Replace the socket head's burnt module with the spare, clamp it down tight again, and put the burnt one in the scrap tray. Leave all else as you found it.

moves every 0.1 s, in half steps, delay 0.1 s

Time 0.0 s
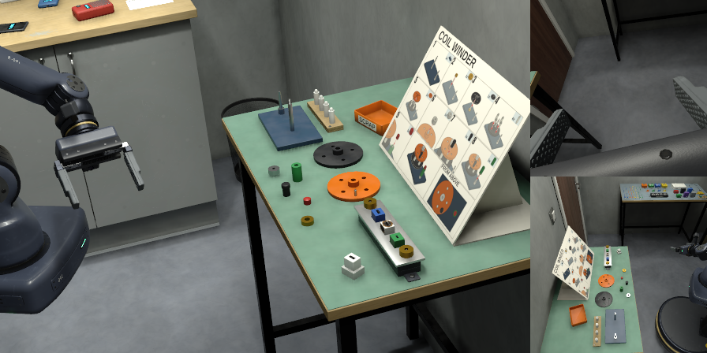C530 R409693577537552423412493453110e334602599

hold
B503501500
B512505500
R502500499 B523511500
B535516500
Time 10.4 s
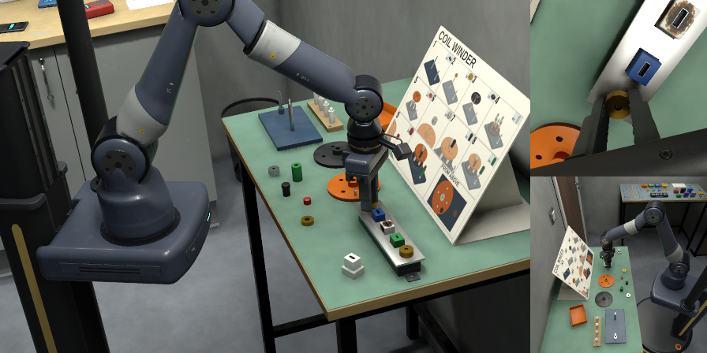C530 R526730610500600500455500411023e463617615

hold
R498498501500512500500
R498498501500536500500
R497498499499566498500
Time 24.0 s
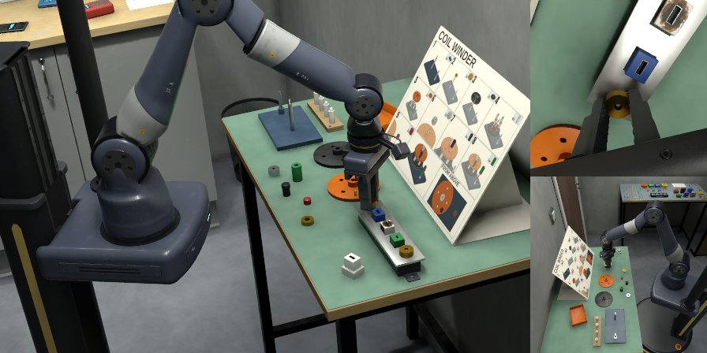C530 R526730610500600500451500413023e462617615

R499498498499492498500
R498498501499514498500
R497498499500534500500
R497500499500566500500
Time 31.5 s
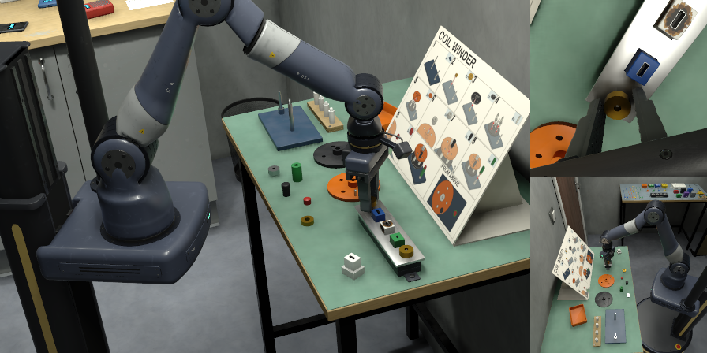C530 R526730610500600500455500410031e463617615

R497498499500606500500
R499500498500608500500
R500500500500606500500
R498498501500606500500
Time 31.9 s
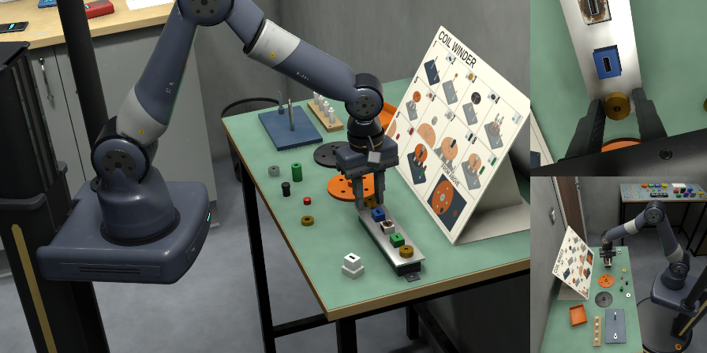C530 R526730610500600500403500474031e462617615

R497498499499606498500
R497498499499606498500
R499498498500608500500
R499498498502608499500
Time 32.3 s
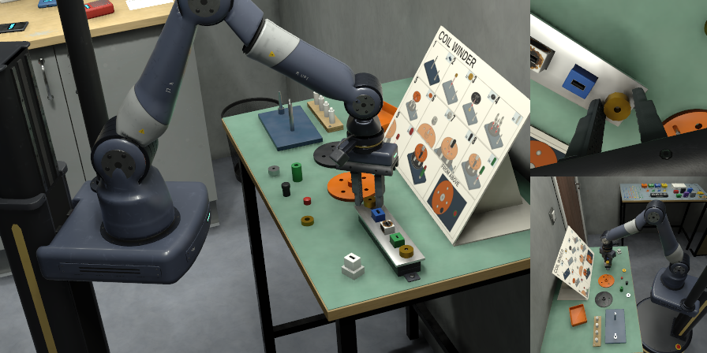C530 R526729610500600499409500541031e462617616

R497500499502608499500
R498500501500606500500
R498500501500608500500
R499498498502608499500
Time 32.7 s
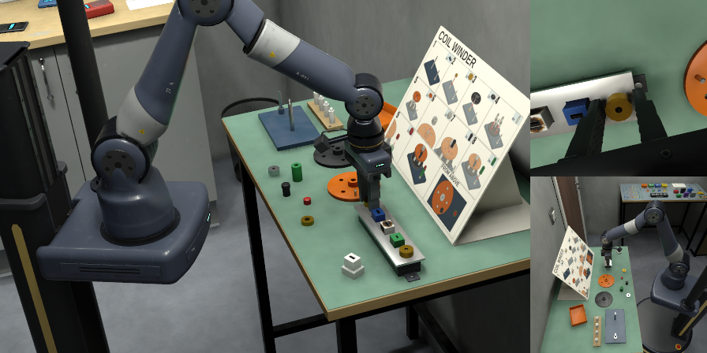C530 R526730610500600500476500597031e462617616

R499498498502608499500
R497498499500606500500
R498498501500606500500
R498498501500606500500
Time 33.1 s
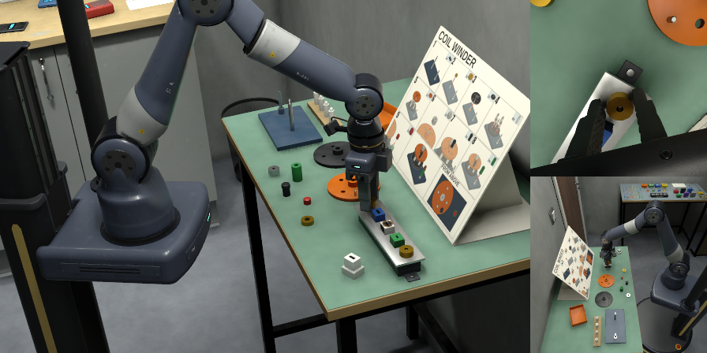C530 R526729610500600500553500585031e462617615

R499500498500608500500
R499500498502606499500
R497498499501606497500
R497498499499604498500
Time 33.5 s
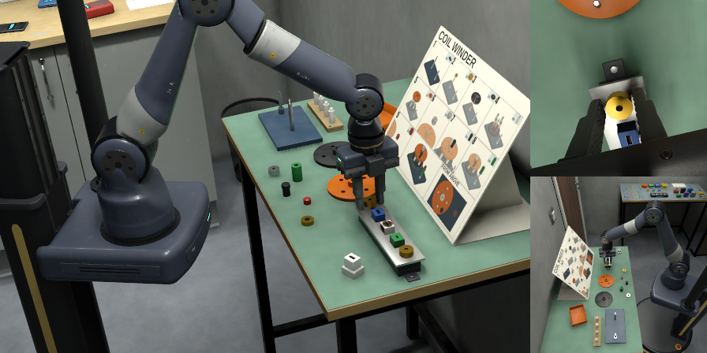C530 R527730610500600500595500531031e463617615

R498498501500578500500
R500500500500550500469
R499500498500528500500
R497498499500512500500
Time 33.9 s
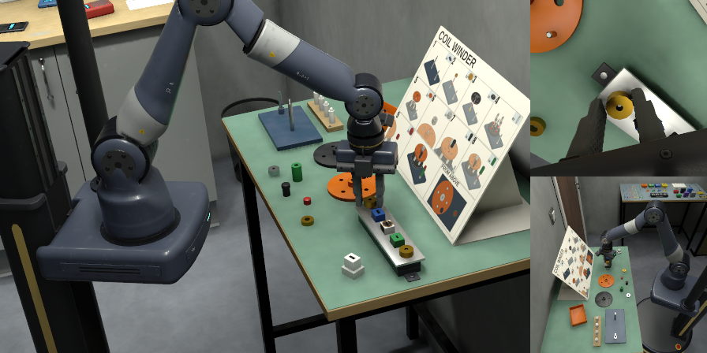C530 R527730610500600500595500470025e462617616

hold
hold
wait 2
R496498500500482500500
R496498500500462500500
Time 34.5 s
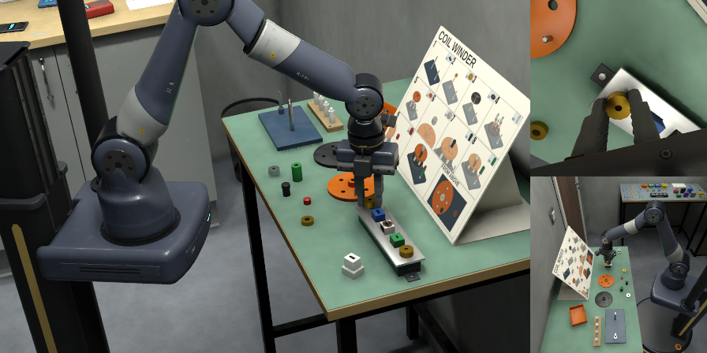C530 R527730610500600500594500467023e462617616

R496496500500434500500
R496496500500408500500
R496496500500394500500
R496498500500392500500
